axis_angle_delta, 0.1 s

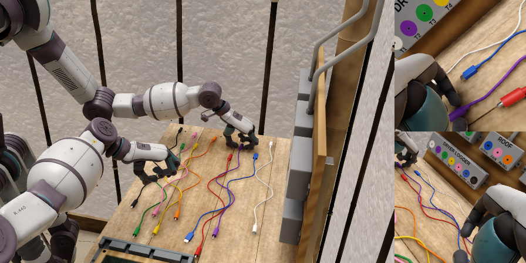R 484 -100 119, 25 5 -97, 95 20 26, 11, tips 24 36 133, 26 81 135, 8 55 93. L 758 255 0, 10 9 -99, -96 26 -7, 11, tips 24 -36 133, 26 -80 135, 8 -54 93. Base. Camera 602 -1046 872, -1 85 -52, 100 2 0

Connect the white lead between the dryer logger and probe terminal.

right position: 0.0 0.0 0.0; gripper: 1.1; thumb: 0.0 0.0 0.0; index: 0.1 0.0 0.0; middle: 0.0 0.0 0.0
left position: 0.0 0.0 -0.5; thumb: 0.0 0.0 0.0; index: 0.0 0.0 0.0; middle: 0.0 0.0 0.0
base: 0.0 0.0 0.0
